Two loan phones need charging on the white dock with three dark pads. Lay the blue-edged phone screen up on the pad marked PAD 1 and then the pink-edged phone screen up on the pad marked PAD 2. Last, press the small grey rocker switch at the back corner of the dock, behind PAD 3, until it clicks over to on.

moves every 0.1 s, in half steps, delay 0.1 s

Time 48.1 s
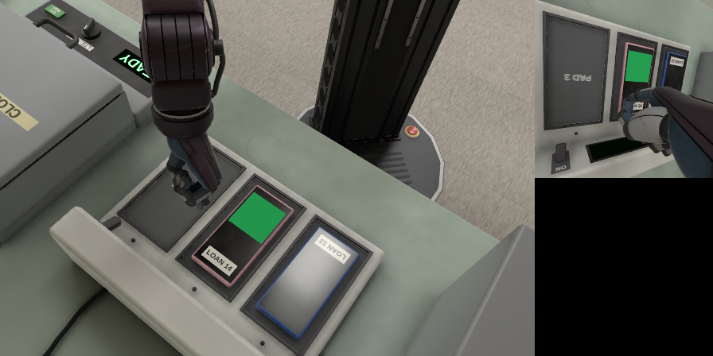C559 R469626319440569460576564496000t528566579i524593602m505534554r491531549l482531546e478551394

R481500506500476529500
R483500508500476529500
R484502509500476529500
R484504509499476526500
R484506509499478526500
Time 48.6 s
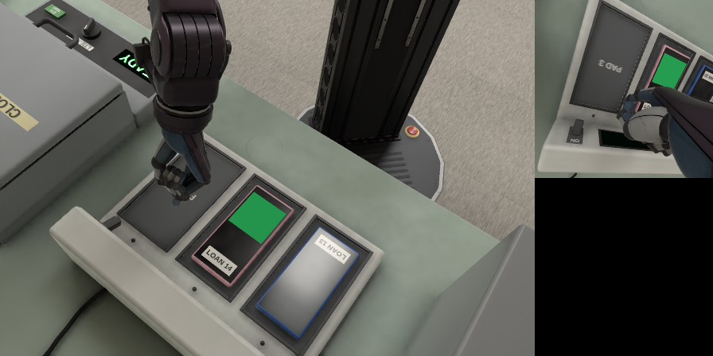C559 R463626320435552445556582512000t528566579i524593602m505534554r491531549l482531546e476552397

R484506509499478523500e495512514
R487508508499478523500e495514514
R486508510499480523500e494512515
R486508510500482522500e497510512
R489510509499482519500e496508509
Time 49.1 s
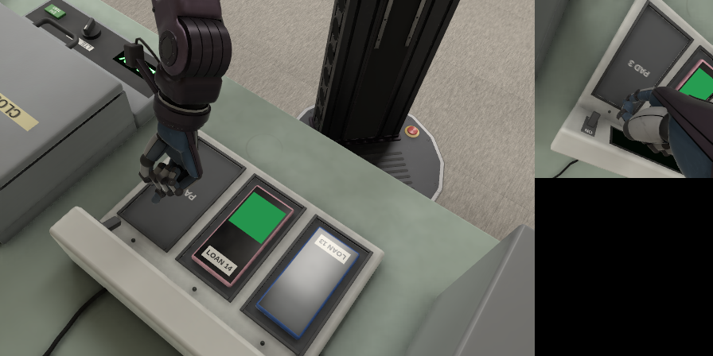C559 R459627321437540433536591520000t528566579i524593602m505534554r491531549l482531546e475554400

R490510508499484519500
R490510508499486516500
R493510507500488514500
R494510508498488513500
R497508505500490510500
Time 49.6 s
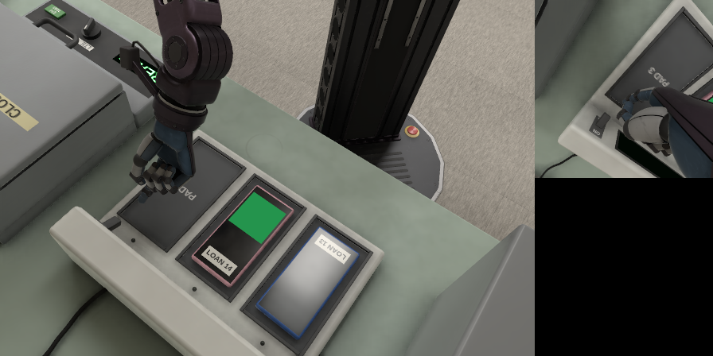C559 R457630323441531425521595523000t528566579i524593602m505534554r491531549l482531546e474556401

hold
R502500501
hold
hold
R499502497
R496508492
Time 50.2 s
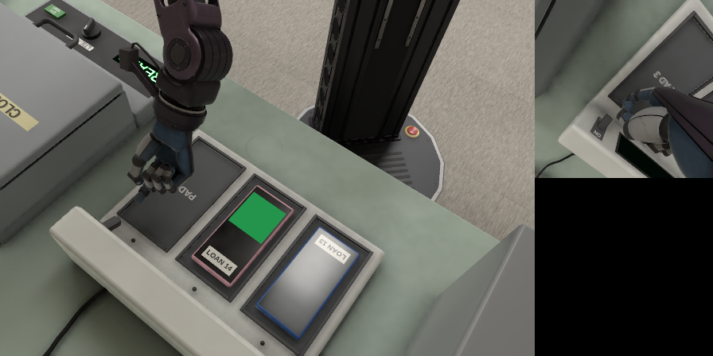C559 R456631323442530424518595524000t528566579i524593602m505534554r491531549l482531546e474556401

R492510487
R487510484
R485508480
R483508479
R486506478
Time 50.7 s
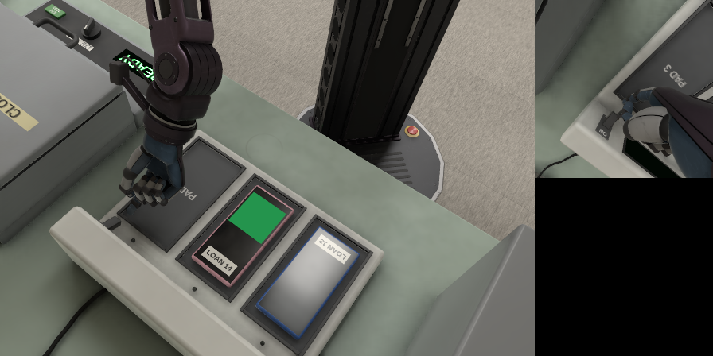C559 R453633319442530424518595524000t528566579i524593602m505534554r491531549l482531546e476557397

R489504480
R490500483
R492498487
hold
hold
